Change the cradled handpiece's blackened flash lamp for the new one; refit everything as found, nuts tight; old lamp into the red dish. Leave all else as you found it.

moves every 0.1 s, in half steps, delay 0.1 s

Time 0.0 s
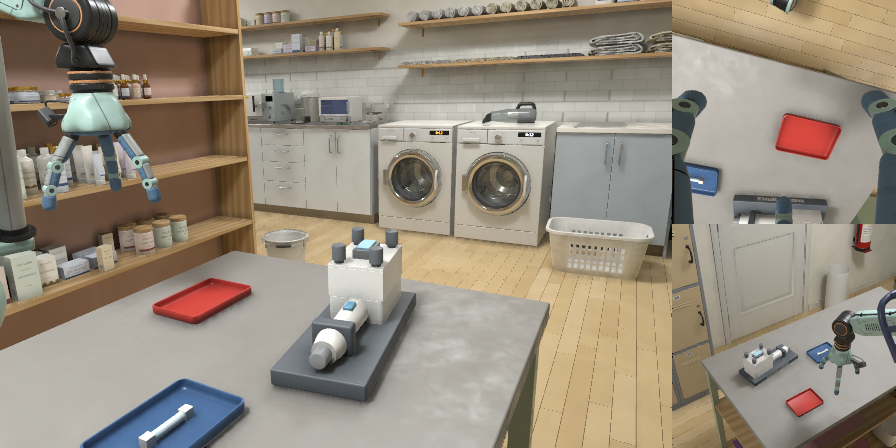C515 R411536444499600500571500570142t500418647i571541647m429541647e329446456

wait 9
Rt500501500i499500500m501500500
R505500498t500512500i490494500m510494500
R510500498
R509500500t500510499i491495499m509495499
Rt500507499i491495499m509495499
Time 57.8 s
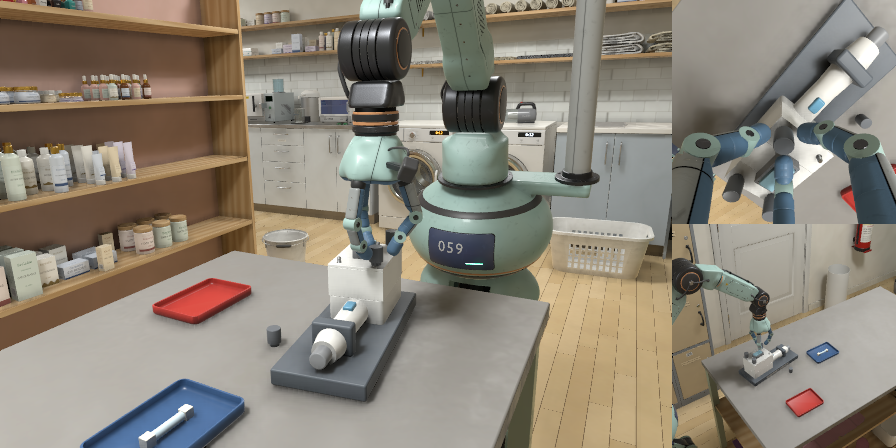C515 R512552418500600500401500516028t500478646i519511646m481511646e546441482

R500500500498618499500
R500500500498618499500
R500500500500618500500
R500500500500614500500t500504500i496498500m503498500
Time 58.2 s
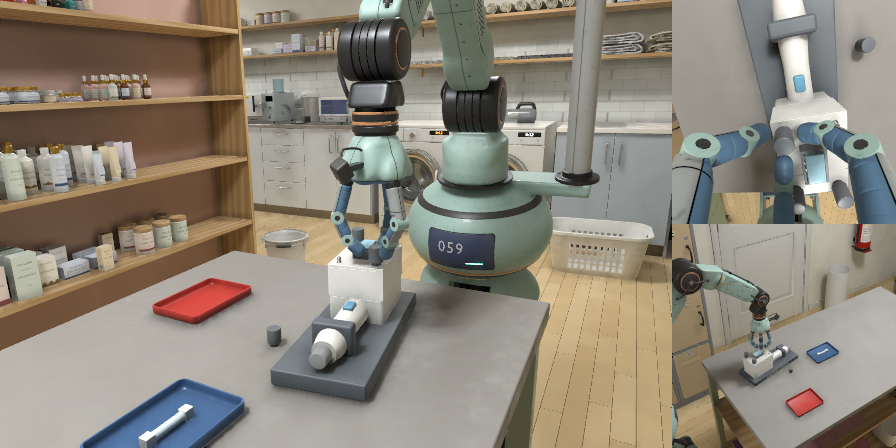C515 R512552418500600500461500592028t500478646i519511646m481511646e546441482

R500502500500592500500
R500504500500566500500t500504500i496498500
R500502500500534500500t500504500i496498500m503498500
Rt500501500i499499500m501500500
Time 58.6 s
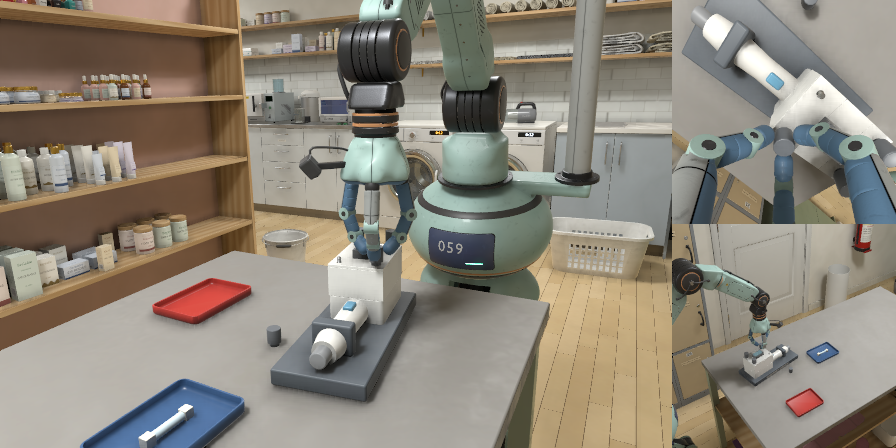C515 R512553418500600500521500598020t500482646i516509647m484509646e546441482

Rt500504498i494497497m505497498
Rt500508496i489494494m511494495
R500500500500496500500t500510495i486492492m513493493
R500500500500476500500
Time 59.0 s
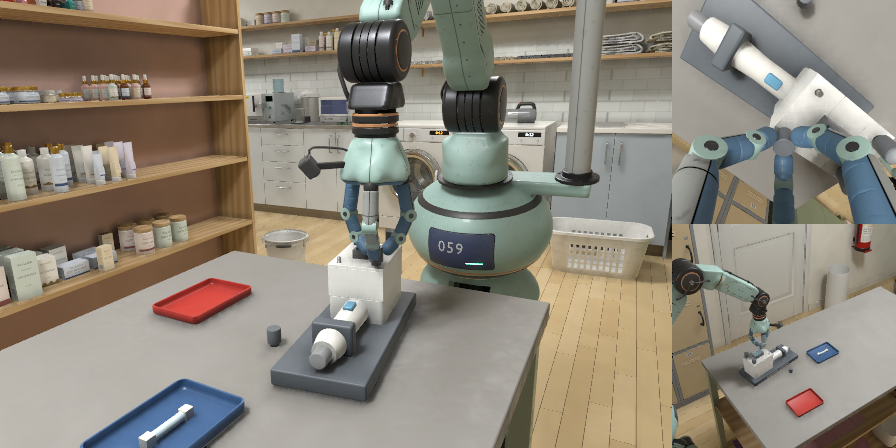C515 R512553418500600500522500598015t500484645i513508646m486508646e546441482

R500500500500452500500
R500500500500420500500
R500500500500396500500t500507497i490494495m510495495
R500500500500384500500
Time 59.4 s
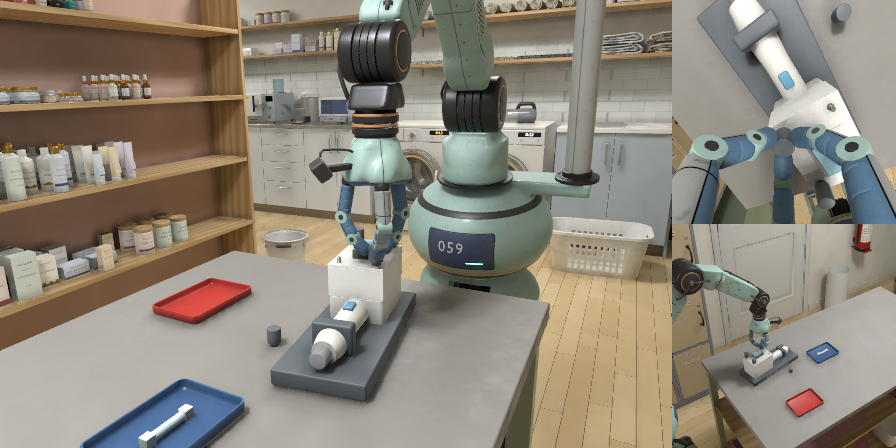C515 R512553418500600500476500597014t500485645i513507646m486507645e545441482

R500500500500382500500t500509497i488493494m512494494
R500500500500382500500t500510496i487492493m514494493
R500500500500380500500t500511495i486491492m514493492
R500500500502380501500
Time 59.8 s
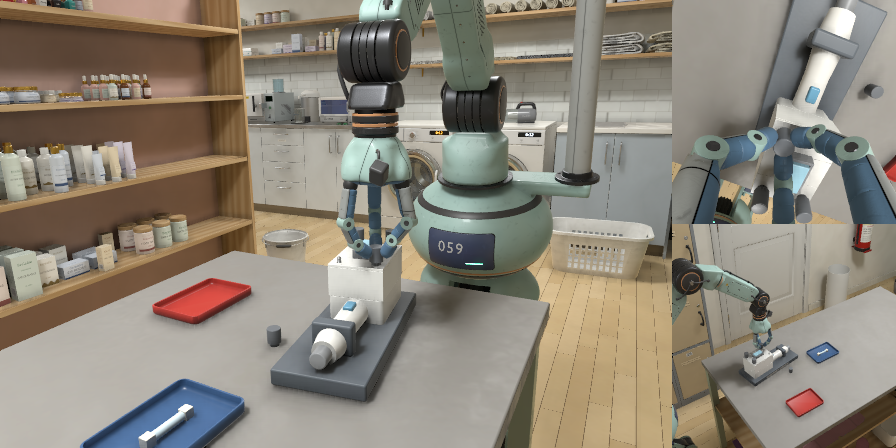C515 R512553418500600500410500543014t500485646i513508646m486507645e545441482

R500500500502380501500
R500500500500382500500
R500500500500382500500
R500500500500382500500
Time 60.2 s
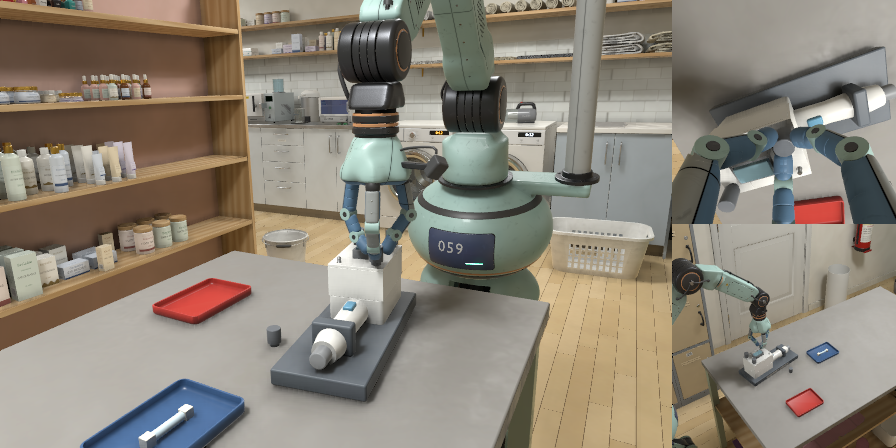C515 R512553418500600500410500456014t500485646i513508646m486507645e546441482

R500500500500382500500
R500500500502380501500
R500500500501382503500
R500500500500382500500
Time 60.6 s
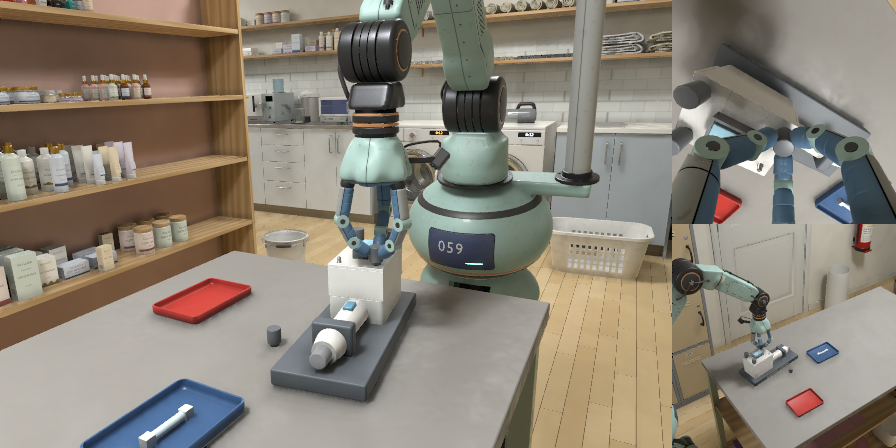C515 R512553418500600500479500402014t500485646i513507646m486507645e546441482

R500500500500382500500
R500500500500380500500m515494492
R500500500502382501500
R500500500502382501500
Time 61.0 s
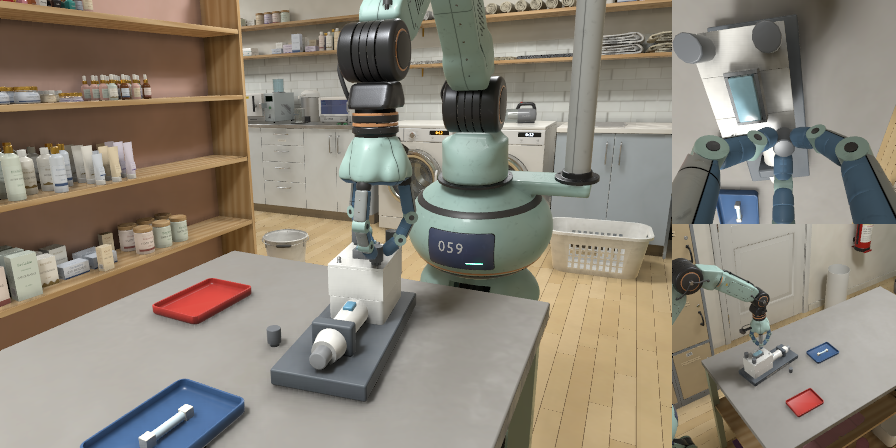C515 R512553418500600500563500422014t500485646i513508646m486507645e546441482

R501500498500382500500
R500500500500380500500
R500500500499382502500
R501502498499382502500
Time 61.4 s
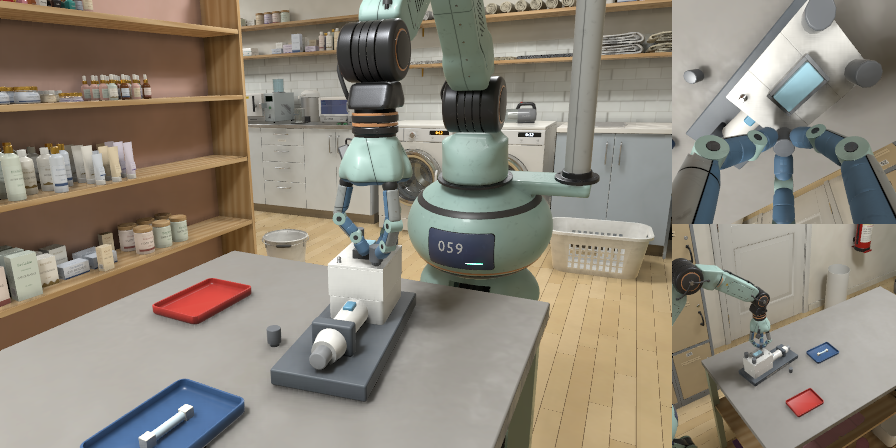C515 R512553418500600500600500501014t500485646i513507646m487507645e545441482

R500500500500386500500t500508496i490493494m511495494
R500498500502410501500t500503499i496498498m504498498
R500498500502440501500t500499500i501501500m499501500
R500498500500488500500t500497500i503501500m497502500
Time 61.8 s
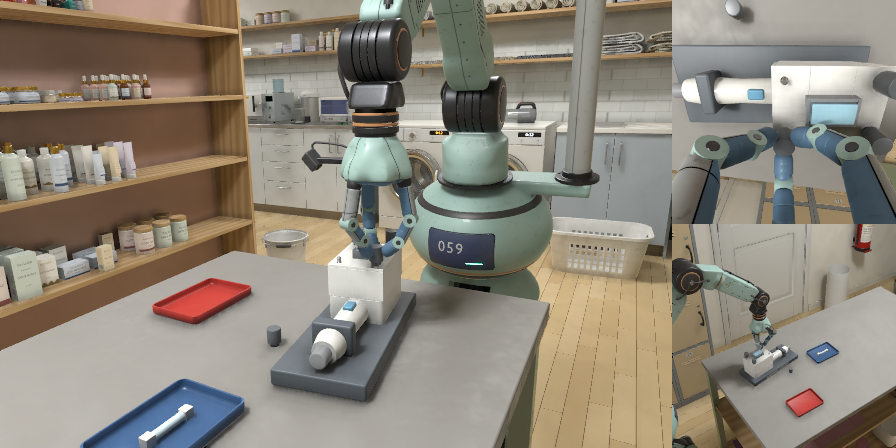C515 R512552418499600500573500569015t500484646i514508646m486508645e546441482

R500498500498536499500t500496500i503502500m497502500
R500500500498578499500
R500500500500606500500t500497500i503502500
R500500500500616500500t500498500m498501500
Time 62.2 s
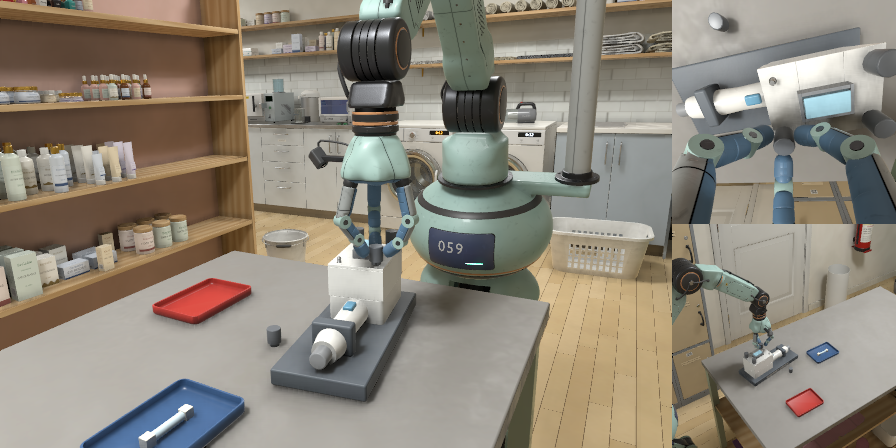C515 R512552418500600500592500538023t500480646i517510646m483509646e546441482

R500500500500618500500t500498501m498501501
R500500500500618500500i502501501m498501501
R500500500498618499500m499501501
R500500500498620499500t500499500
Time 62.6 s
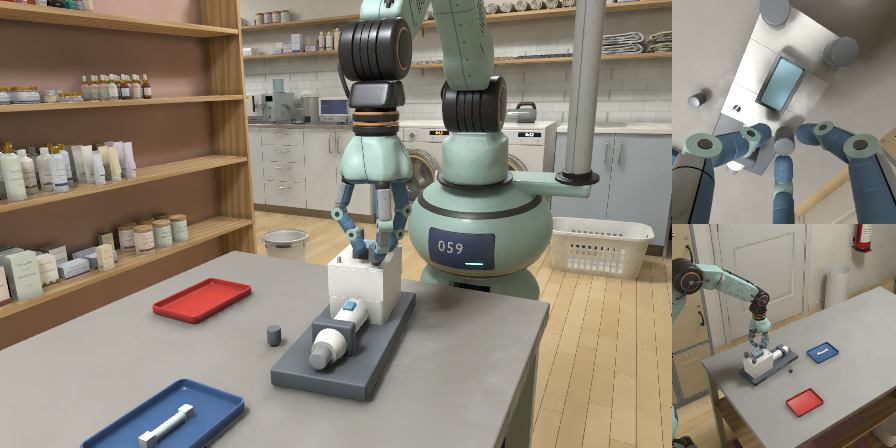C515 R512552418499600500588501453028t500478647i519511646m481510646e546441482

R500500500500620500500
R500500500500616500500
R500502500498612499500t500506500i495497500m504498500
R500502500498592499500t500505500
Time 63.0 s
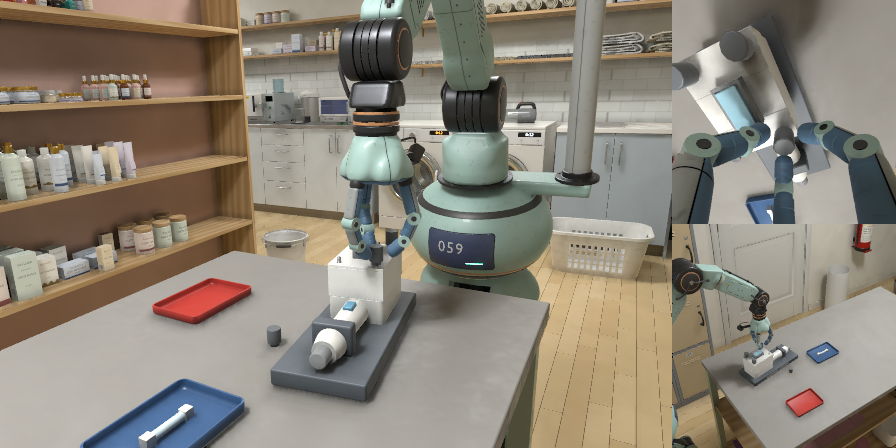C515 R512552418499600500519500402029t500477647i519511647m481511647e546441482

R500504500500566500500t500506500i495497500m505497500
R500502500500536500500t500502499i497498499m503499499
Rt500506497i492495496m508496496
R500500500t500511495i487492493m513493493
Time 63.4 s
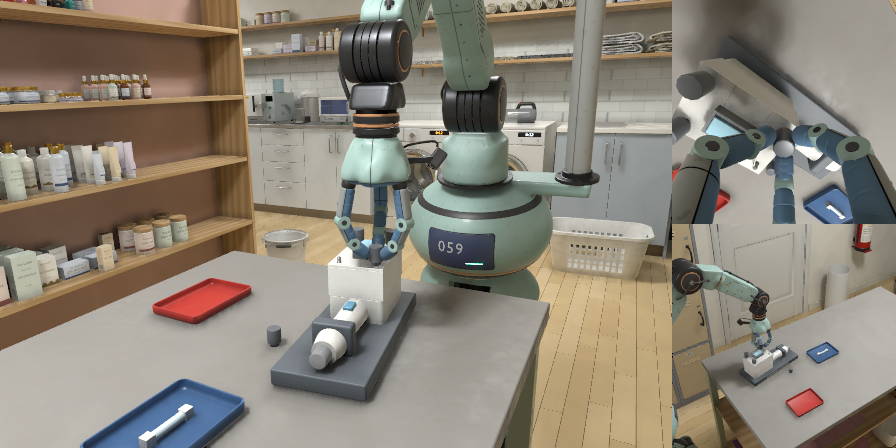C515 R512553418499600500477500403018t500483647i515508647m485509646e546441482

Rt500513494i484491490m515491491
R500500500500496500500
R500498500500476500500
R500498500500452500500
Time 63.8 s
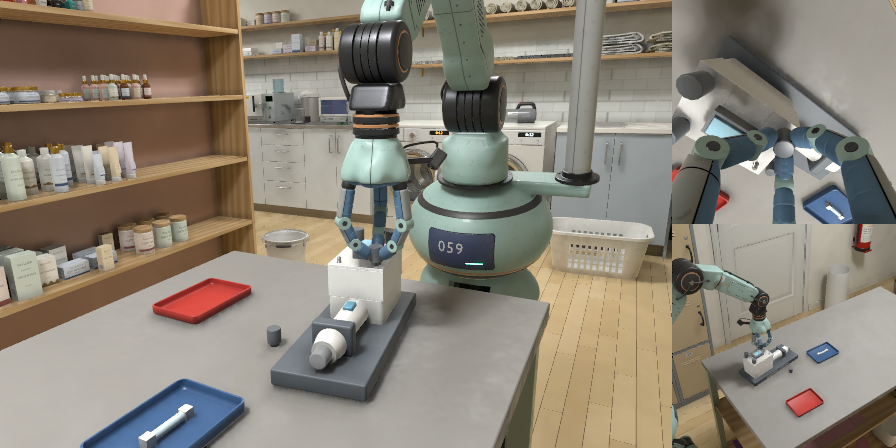C515 R512553418499600500479500402014t500485646i513508646m487508645e546441482

R500498500500420500500i486491492
R500498500500394500500
R500496500500386500500
R500496500502382501500
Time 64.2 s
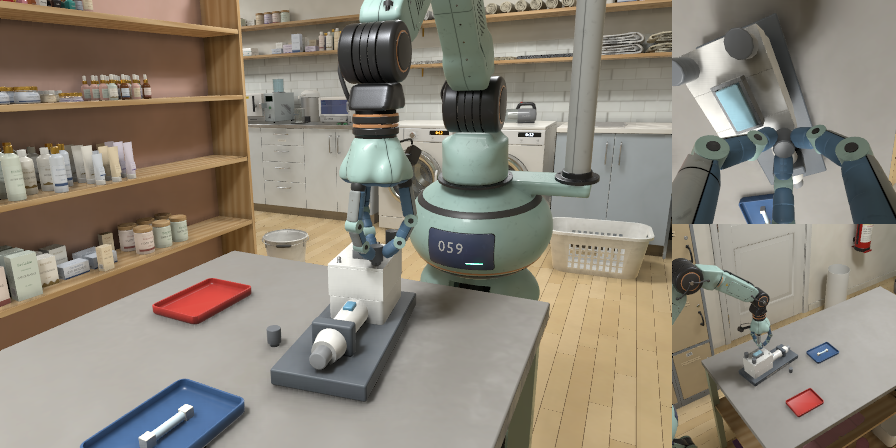C515 R512553418500600500545500411014t500485646i513508646m486507646e546441482

R500496500502382501500
R500496500500382500500
R500496500500382500500
R500494500500382500500
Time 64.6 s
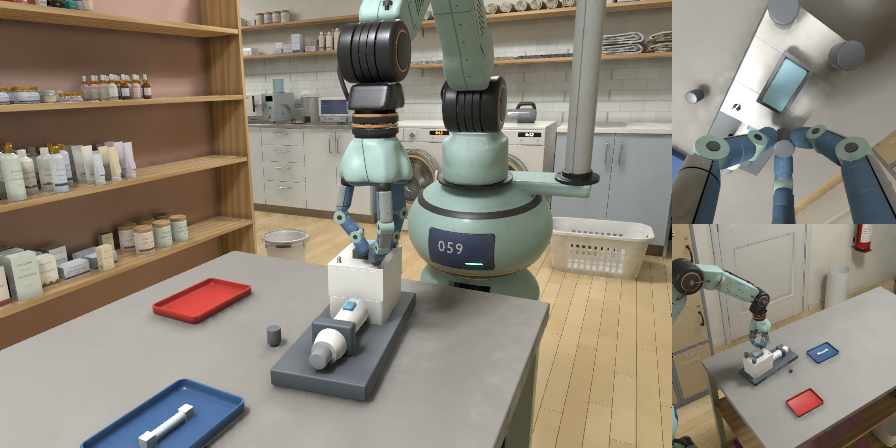C515 R512553418500600500598500478014t500485646i513508646m487507646e545441482

R500494500500382500500
R502496501499386502500
R502500501499408502500
R500500500502436501500
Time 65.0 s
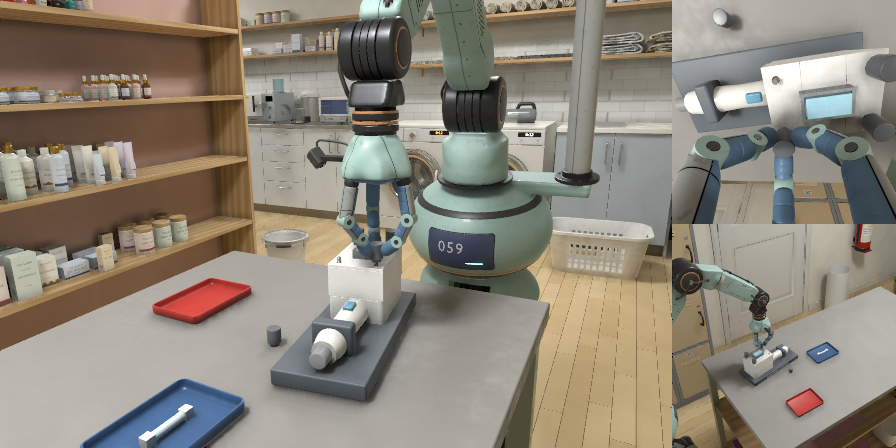C515 R512552418500600500581500559014t500485646i513508646m487507645e546441482

R500500500502464501500
R500500500
hold
hold
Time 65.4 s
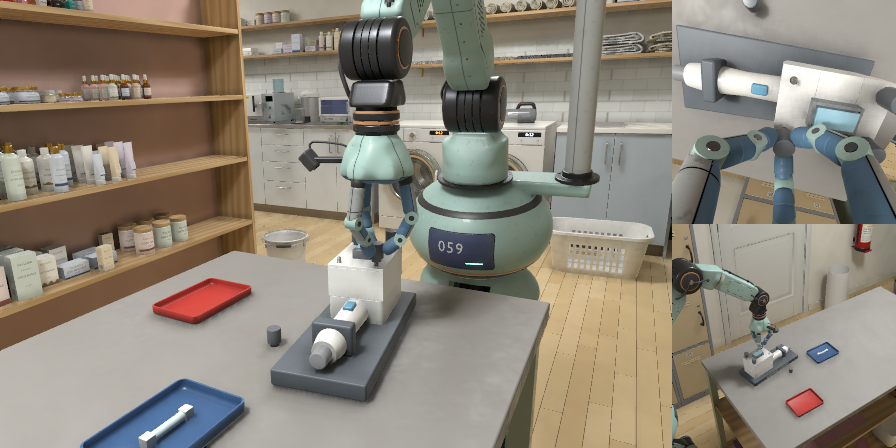C515 R512552418499600500565500576014t500485646i513508646m487507645e546441482

R500480500500510500500
R503462499500522500500
R511468492498542499500
R518486482498564499500i486490491
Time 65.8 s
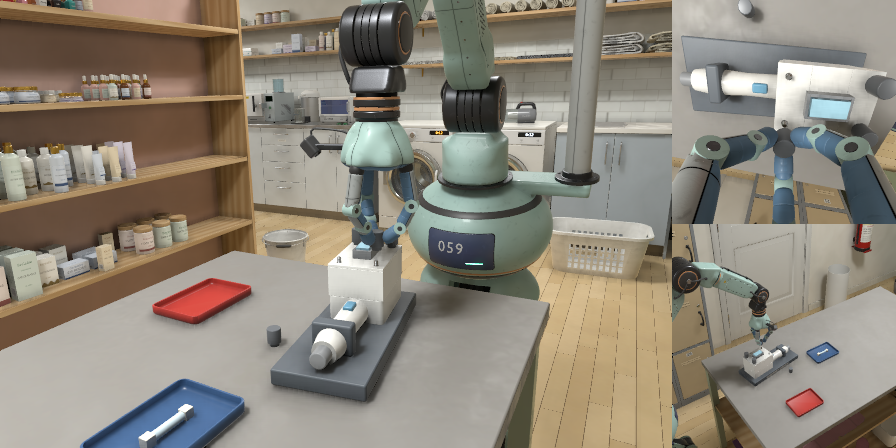C515 R512547418499600500574500567014t500485646i513508646m487507645e547439484

R525508472501586498500
R528528469501600498500
R530540470500606500500
R529542472498608499500
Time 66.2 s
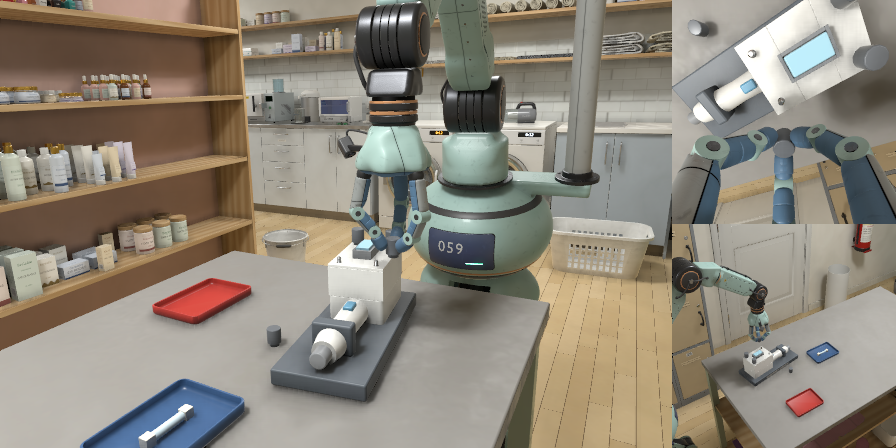C515 R518550412500600500600500507014t500485646i513508646m487507645e548441481

R527544473498608499500
R526546475500610500500
R522548477500608500500
R520552481498608499500
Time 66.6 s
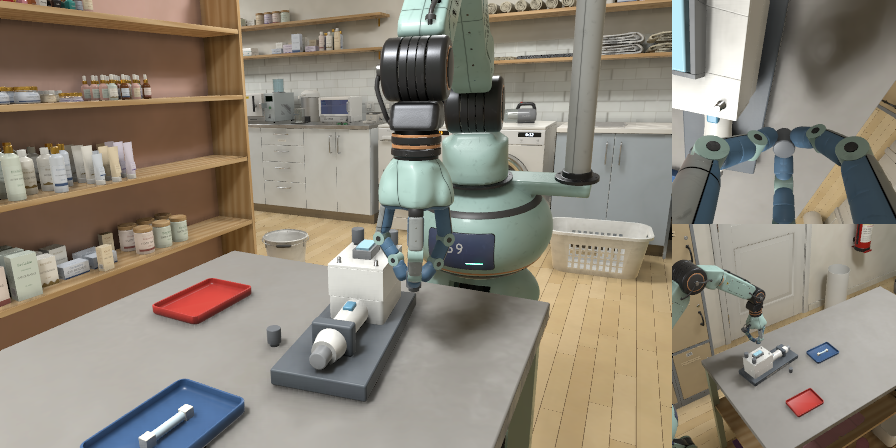C515 R523558407500600501580501440014t500485646i513508646m487507645e549446474

R516552486498608499500
R512554488498608499500
R509556491498602499500
R505556494500592500500
